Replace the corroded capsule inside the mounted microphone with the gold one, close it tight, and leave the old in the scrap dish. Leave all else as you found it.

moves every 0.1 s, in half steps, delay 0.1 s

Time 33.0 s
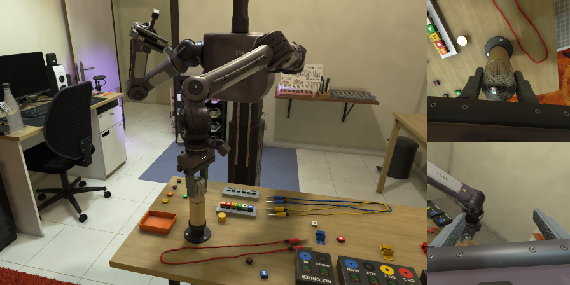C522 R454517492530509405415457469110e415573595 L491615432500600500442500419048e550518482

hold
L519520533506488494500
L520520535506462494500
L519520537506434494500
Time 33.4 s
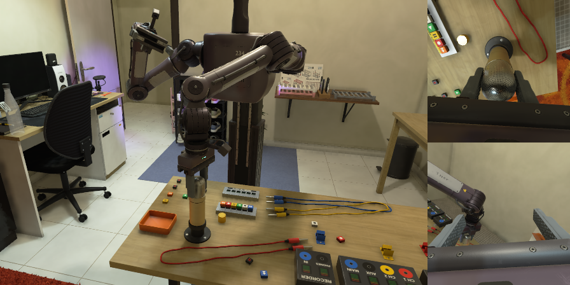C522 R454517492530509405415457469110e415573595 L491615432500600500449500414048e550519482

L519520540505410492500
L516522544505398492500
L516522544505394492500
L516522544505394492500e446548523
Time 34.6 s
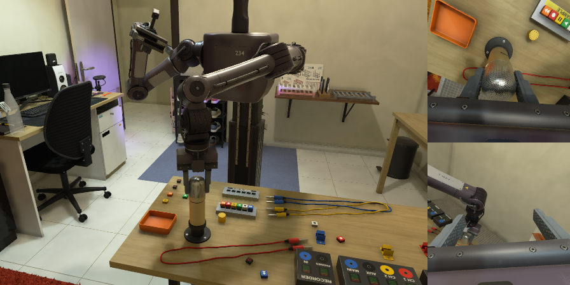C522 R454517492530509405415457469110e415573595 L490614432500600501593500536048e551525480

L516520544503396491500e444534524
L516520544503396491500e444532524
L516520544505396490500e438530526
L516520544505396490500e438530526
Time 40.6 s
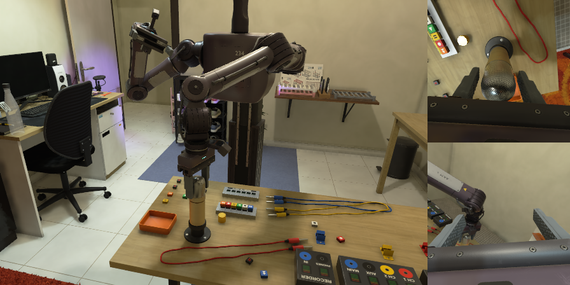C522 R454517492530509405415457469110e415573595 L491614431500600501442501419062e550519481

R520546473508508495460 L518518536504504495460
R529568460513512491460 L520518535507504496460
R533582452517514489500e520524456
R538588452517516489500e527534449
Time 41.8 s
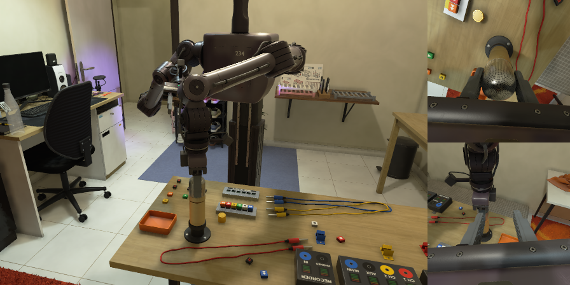C522 R476569471505539408402486488046e431590586 L490614432500600501521501402048e551524480

R559602517520516490500 L517522549505398492500e448532522
R562600522518516488500 L517522549505396492500e447532525
R561594525517516489500e504490450 L515522550505396492500e444534524
R555576522513512491500e523512459 L515522550505398492500e442534525
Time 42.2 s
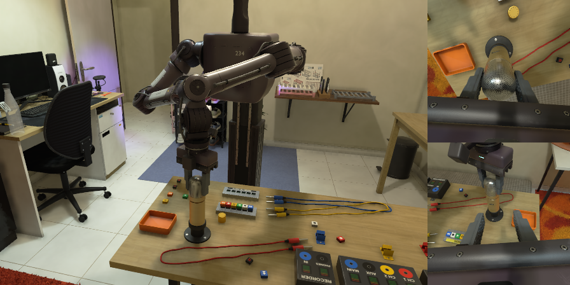C522 R488594474497556417400497502046e424582579 L490614432499600500593501463048e552524480

R547556517508508495500e532526472 L515522550506398491500e442532525
R534530512e532532491 L515522550506398491500e441532526
Re531536508 L515522550506400491500e441534526
R514504503500498500500e532540517 L515522550506398491500e442532525
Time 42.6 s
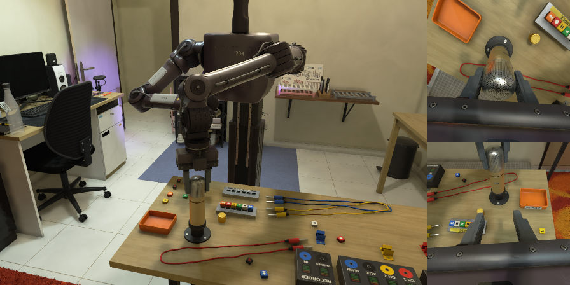C522 R493604477494561421400500508046e424580573 L490614432499600500593501537048e551524480

R514504503e531540518 L515522550506398491500e441530526
Re529538515 L514522548506400491500e441530526
L514520548506400491500e441530526
L514520548506398491500e442528525
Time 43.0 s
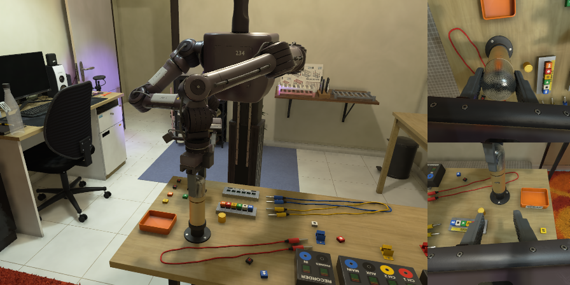C522 R494604477494561421400500507046e424580574 L491614432499600500532501595048e551524480

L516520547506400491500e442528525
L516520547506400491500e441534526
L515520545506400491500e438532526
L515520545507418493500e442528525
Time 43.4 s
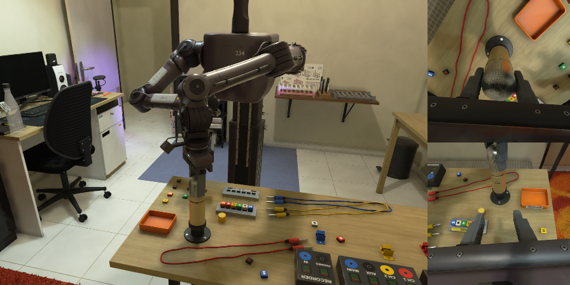C522 R494603477494561421400500507046e424580574 L491614432500600500449500586048e551524480

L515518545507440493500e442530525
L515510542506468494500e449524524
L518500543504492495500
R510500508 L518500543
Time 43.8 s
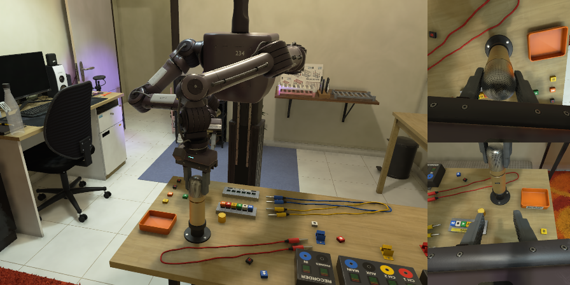C522 R494604476495561421400500507046e424580573 L490613432501600501413500549048e550523481

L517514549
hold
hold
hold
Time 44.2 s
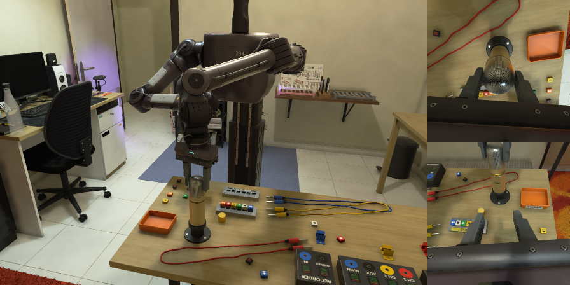C522 R494604477494561421400500507046e424580574 L490610431500600500412500547048e551521481

L516524547507508496490
R513502506 L516524547507508496490
R515504505 L517524549506508494490
hold
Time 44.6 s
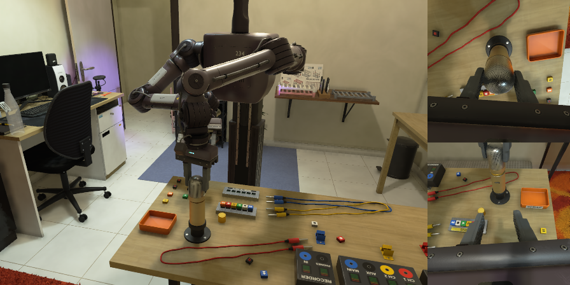C522 R494604477494561421400500507046e424580574 L490610431500600500412500548047e551521481

hold
hold
R510502505
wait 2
L519526547510508494500
L521528548
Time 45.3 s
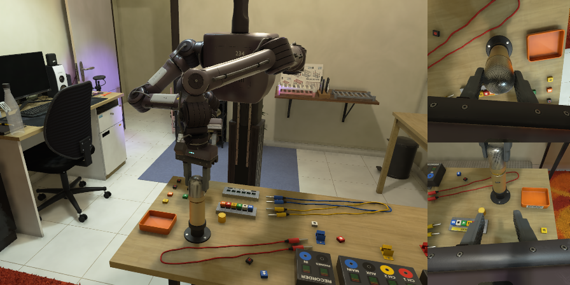C522 R494604477494561421400500507046e424580573 L490610431500600500412500548047e551521481

L521528548507506493500
hold
hold
L521528548507508493513
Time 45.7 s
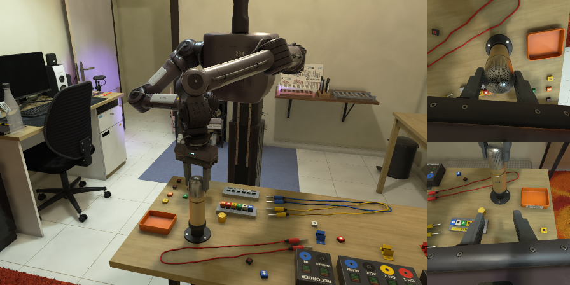C522 R494604477494561421400500507046e424580573 L491610431501600502412500548047e550522481

hold
hold
hold
hold
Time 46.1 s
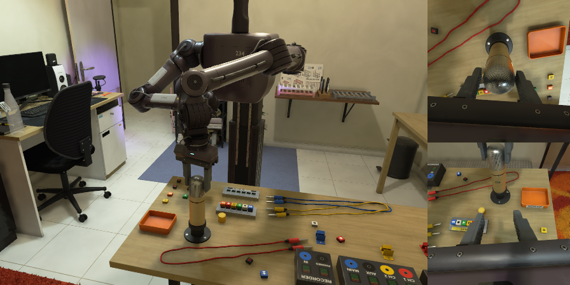C522 R494604477494561421400500507046e424580573 L491611432502600503413500549060e549522481

hold
hold
hold
hold
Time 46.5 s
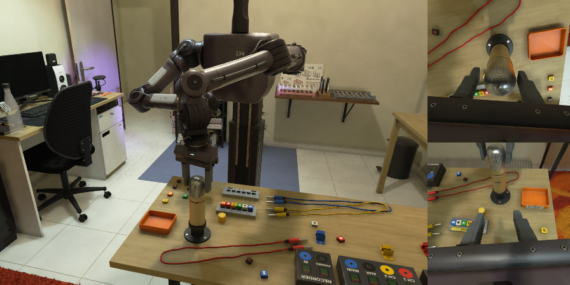C522 R494604477494561421400500507046e424580573 L491611431501600502412500548060e549522481

hold
L519526547
L517536549505506497500
L516544547503506498500
L519538545
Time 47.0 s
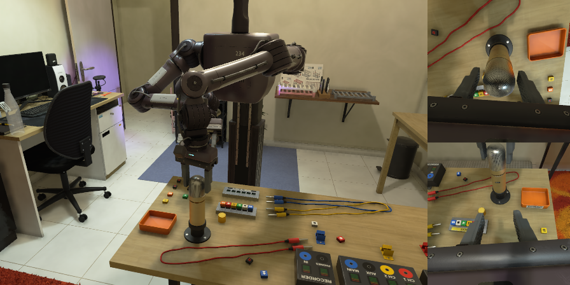C522 R494604477494561421400500507046e424580573 L490612432501600502412500548060e550523481

hold
hold
L515522550
L515522550506508494500
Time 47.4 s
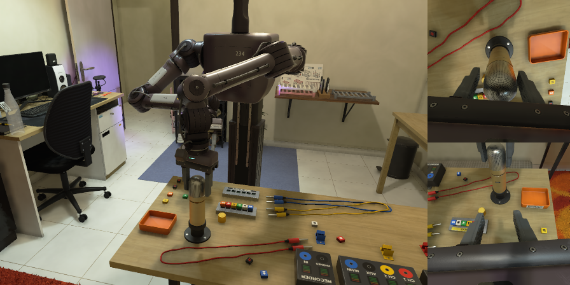C522 R494604477494561421400500507046e424580573 L491614431500600501412500547060e550524481

hold
L517522549506508494460
L518522550507508496460
L518524550507508496460
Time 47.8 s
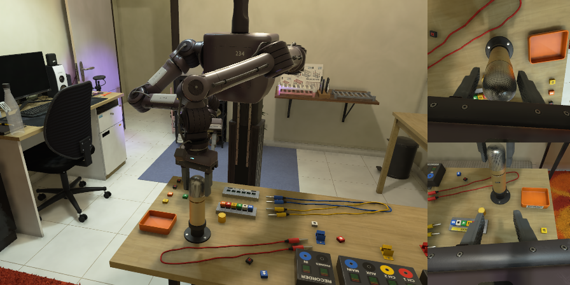C522 R494604477494561421400500507046e424580573 L491614431501600500412500548060e550524481

L517524549
L515522550506508494460
L519522547506508494490
L519522547506508494490
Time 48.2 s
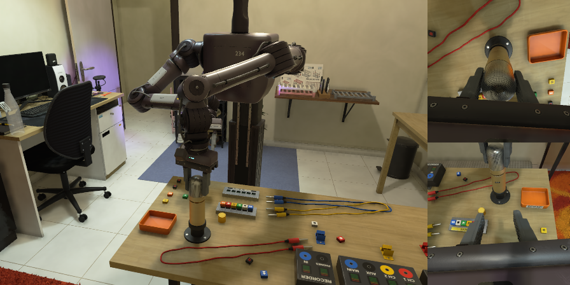C522 R494604477494561421400500507046e424580573 L490614431500600501412500548048e551524480

L519522547506508494490
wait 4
L519518547
L519510547
L519502547
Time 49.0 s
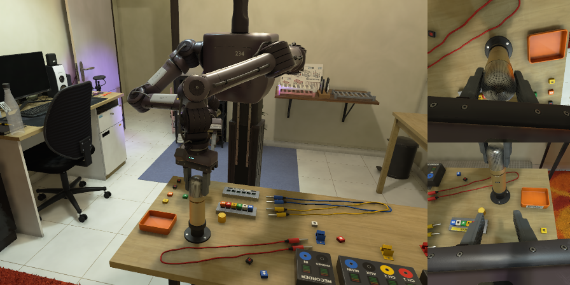C522 R494604477495561421400500507046e424580573 L490614431500600500412500548048e551524480

L519494547
L519492547
hold
L514526551
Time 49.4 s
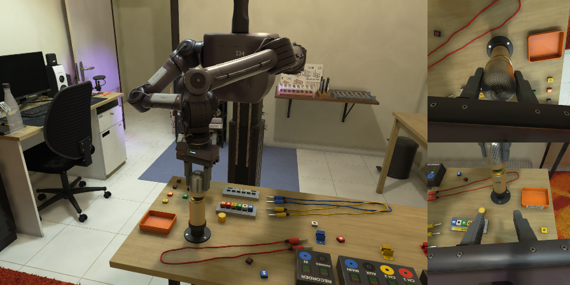C522 R495604477494561421400500507046e424580573 L491610431500600500412500547048e552521480

L513524549
hold
L516520547
hold
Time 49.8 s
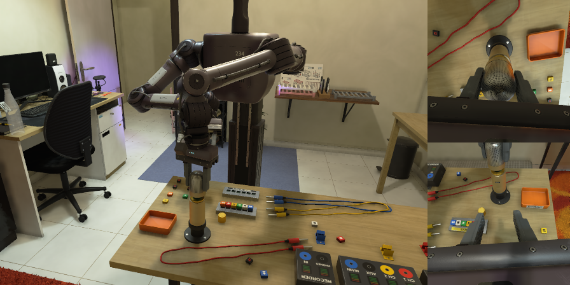C522 R494604477495561421400500507046e424580573 L491610431500600500412500548048e552521480

hold
L514520548
hold
L514522548
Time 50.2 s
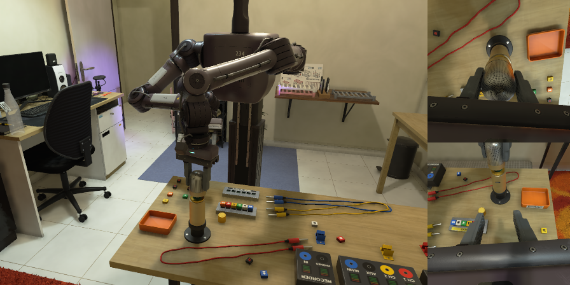C522 R494604477494561421400500507046e424580573 L491610431500600500412500548048e552521480

hold
hold
L516498547e444514527
Re530536514 L516476544e450498525
L519470533497508499500e472498511
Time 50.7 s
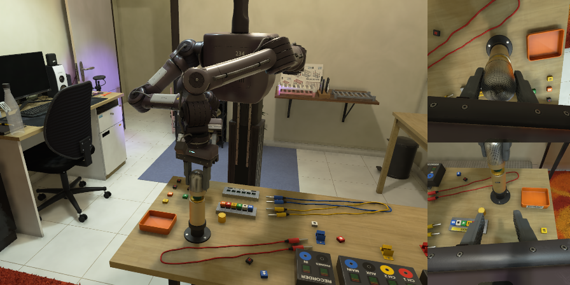C522 R494604477494561421400500507046e424581573 L491608431500600500412500548048e551520481

L525480517489506502500
L529496498481504507500
R513502499 L528504480474504512500
R509504477 L527506471471502514500
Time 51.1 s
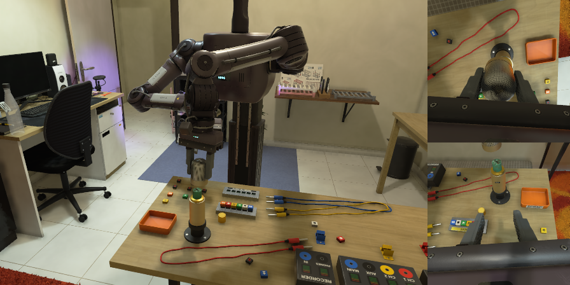C522 R494604477495561421400500507046e424579573 L493599427495599489412501548048e562513479

R503508453 L524498463469500515500
R497514428 L526496459469500515500
R493514412498502501500 L526496459469500515500
R494514406 L525496458469498515500
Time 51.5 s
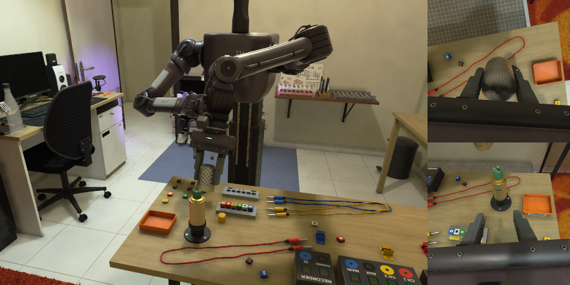C522 R494605466494561421400500507046e431586572 L498599418483593466412502548048e578513476

R495512403 L524496460469498515500
R495514408e559508440 L526494462469500515500
R495514415e555500441 L526494462469500515500
R495516429e545492445 L524492463469500515500
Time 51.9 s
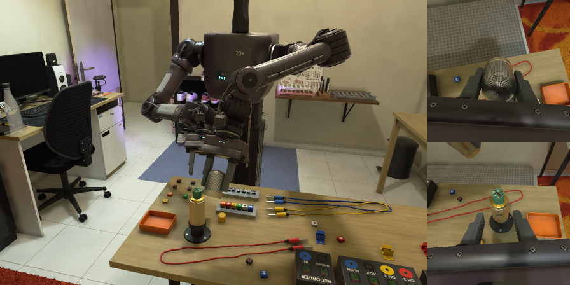C522 R492609445494561421400500508046e441589562 L503598407474579445412503547048e590515476

R496520446 L522494467471500514500
R494520461 L518494476476500511500
R495518474 L514496484484500508500e481518493
R497508488
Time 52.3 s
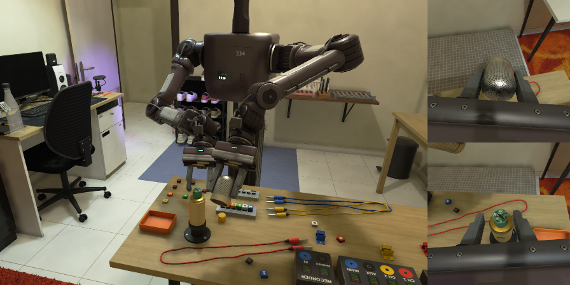C522 R491614431494561421400500508046e446587554 L508596399466563430411504546048e599519477

L501498502497500499500
hold
R498500504 L502500506500500500500
R498500504498500501500 L502500503
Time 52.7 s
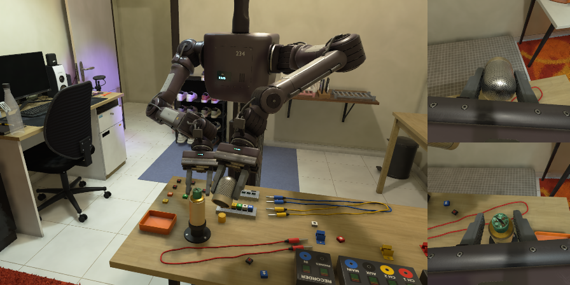C522 R491615429494561421400500508046e447587553 L508596398465560428411504546048e600518478

hold
R498498501498500501460
R498500501498500501460
R499500503500500500460
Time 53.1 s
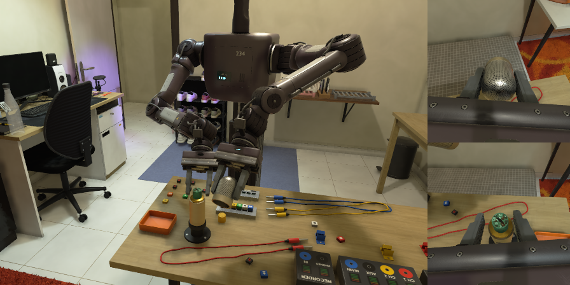C522 R491615429494560421400500508046e447586553 L508596398465560428412504546048e600518478

R498498504
R498498504500500500460
hold
hold
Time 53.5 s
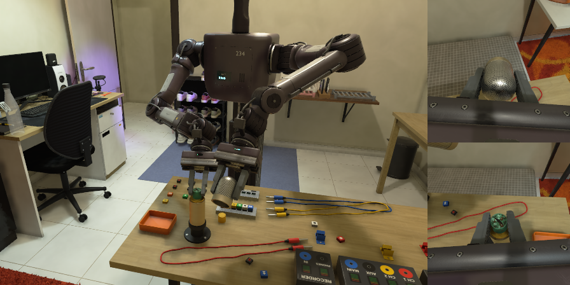C522 R490615429494561421400500508025e447587553 L508596398465560428412504546048e600518478

L503500505
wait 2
R502496503
R502482503
R502462503
R502440503
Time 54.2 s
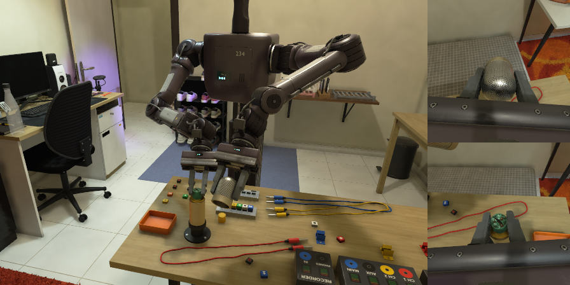C522 R490615429494562422400500508024e447587553 L508596398465560428412504546048e600518478

R498436511
R476478522498502501500
R456510531e490508518
R439542539500502500500e481512534
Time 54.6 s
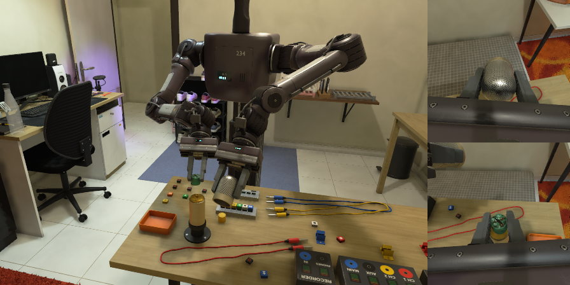C522 R488605432494560420400500508024e446586554 L509596398465560428411504546048e600518478

R432560546e472510542
R433568551498502501500e470506543
R434568552498504501500
R434566549
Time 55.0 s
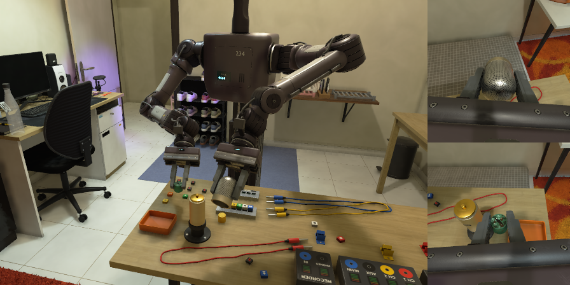C522 R472620443492560421400500510024e435589571 L508596398465560428412504546048e600518478

R437564546500502500500
R450552537
R465538527
R482520516499502503500
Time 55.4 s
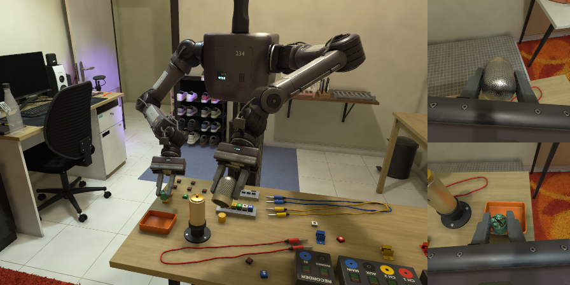C522 R460632451492560421401500511024e429588581 L508596398465560428412504546048e600518478

hold
hold
R501498502500500500500
hold
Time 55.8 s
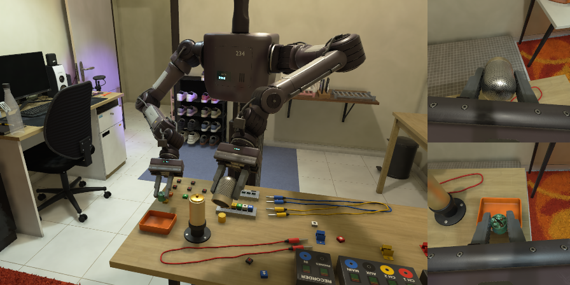C522 R460632452491560421401500512024e429588581 L508596398465560428412504546048e600518478

hold
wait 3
R498500504
hold
hold
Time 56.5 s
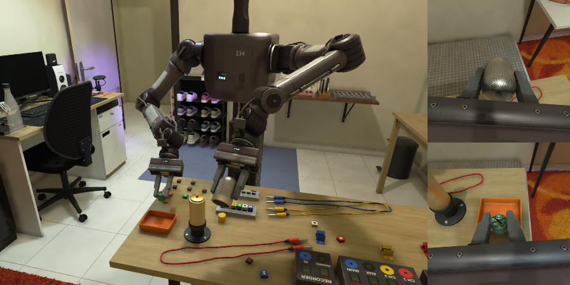C522 R460632452491561421401500512024e429588581 L508596398465560428412504546048e600518478

hold
R497512485
R496524464
R494534454
R494540454
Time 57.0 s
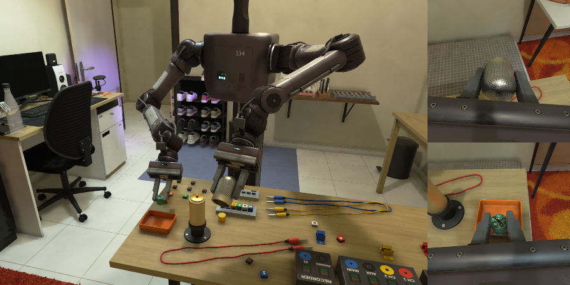C522 R459635448491561421401500512024e431588578 L508596398465560428412504546048e600518478

R496542467
R497538485
R498532497e536508463
R497526499
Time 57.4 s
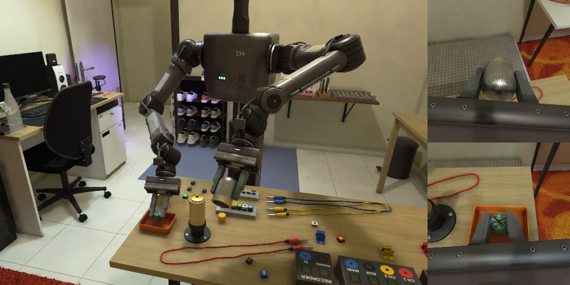C522 R458644439491561421401500511024e435589571 L508596398465560428412504546048e600518478

R499518503
hold
hold
R498502504500500500511
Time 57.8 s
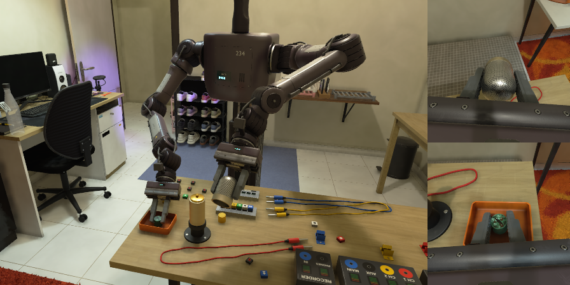C522 R458648439491560421401500511024e438591570 L508596398465560428412504546048e600518478

hold
hold
hold
hold
hold
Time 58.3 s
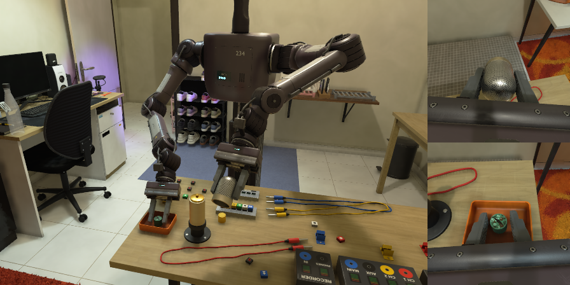C522 R458648439491561421401500511035e438591571 L508596398465560428412504546048e600518478

hold
hold
R500484504
R500462507
R501446513
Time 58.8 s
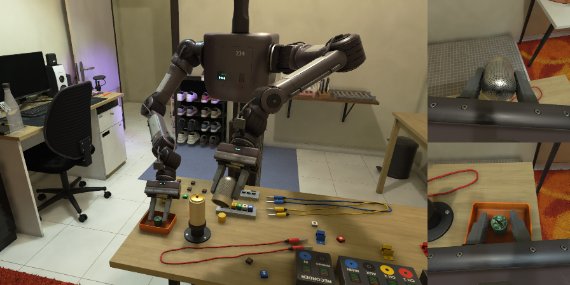C522 R458645439491561421401500511035e437591571 L508596398465560428412504546048e600518478

R511436517
R528448522501502502500
R557480530504506500500
R580506536504508500500
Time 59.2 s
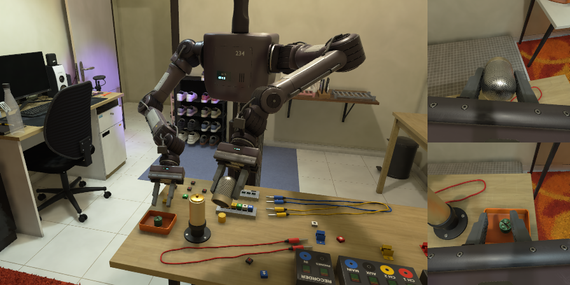C522 R463634443490561422401500513035e434589573 L508596398465560428412504546048e600518478

R589512538504508500500
R590508537504508500500
R590498537504508500500
R590490537506508501500
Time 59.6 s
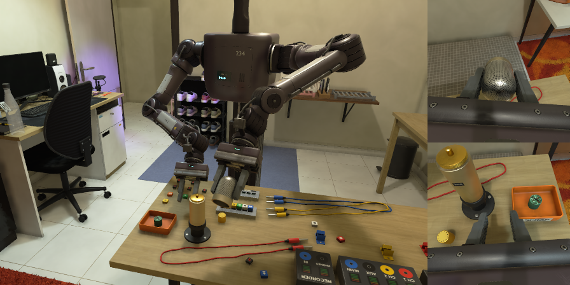C522 R483636451486565425402501519035e439591570 L508596398465560428412504546048e600518478

R591488539506508501500
R593486538504508500500
R593486538504506500500
R581488533504506500500
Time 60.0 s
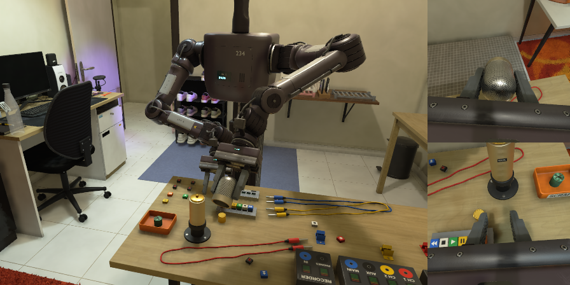C522 R503633459482568429403500525035e445590560 L508596398465560428412504546048e600518478

R561490525504504500500
R537492517502502499500
R516496511
hold
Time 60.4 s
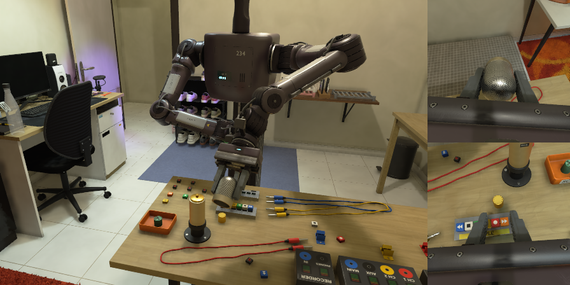C522 R514632463480570432404500528035e451588553 L509596398465560428412504546048e600518478

hold
hold
R497512485498500501509
R492528465e542532518
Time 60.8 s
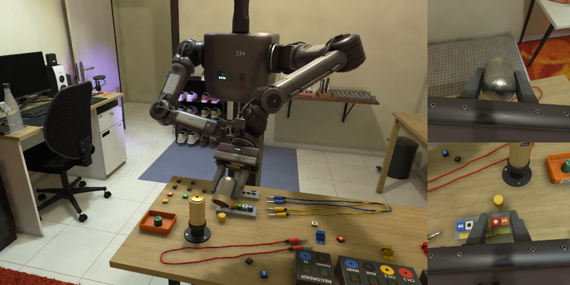C522 R514632463481570432404500528035e451588553 L508596398465560428412504546048e600518478

R487542451500500500500
R483550447
R485546455
R489540469
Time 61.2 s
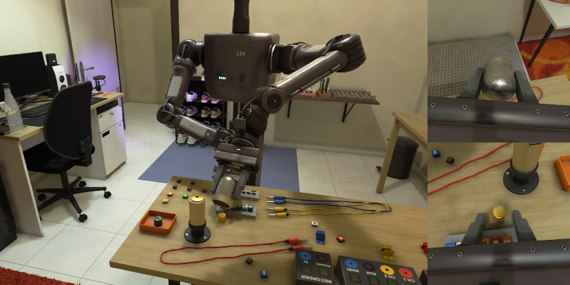C522 R511642452480571432404500528044e458592554 L508596398465560428412504546048e600518478

R491532479
R494524487
R497510495
hold
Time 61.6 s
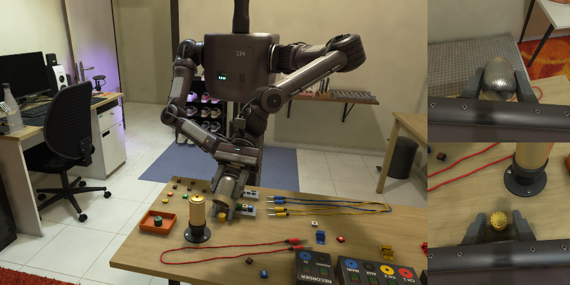C522 R509650447480571432404500528044e462593554 L508596398465560428412504546048e600518478

R498496501
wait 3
R498496501
R497494499
hold
hold
